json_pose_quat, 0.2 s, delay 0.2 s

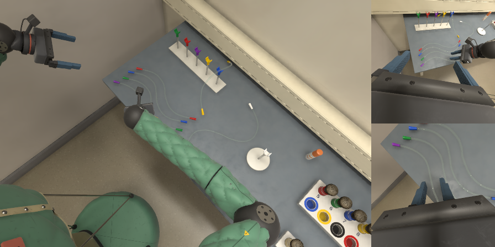R 566 260 71, 31 47 -82, 84 -54 1, 33. L 483 471 314, 71 -32 -63, -42 -91 -1, 110. Camera 423 -176 1006, 23 25 -94, 74 -67 0
{"right": {"position": [0.566, 0.260, 0.071], "rotation": [0.138, -0.838, -0.459, -0.262], "gripper": 0.033}, "left": {"position": [0.483, 0.471, 0.314], "rotation": [0.087, 0.882, -0.195, 0.421], "gripper": 0.110}}

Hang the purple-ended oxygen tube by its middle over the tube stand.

{"right": {"position": [0.557, 0.265, 0.063], "rotation": [0.146, -0.830, -0.473, -0.257]}, "left": {"position": [0.483, 0.471, 0.315], "rotation": [0.086, 0.881, -0.195, 0.422]}}
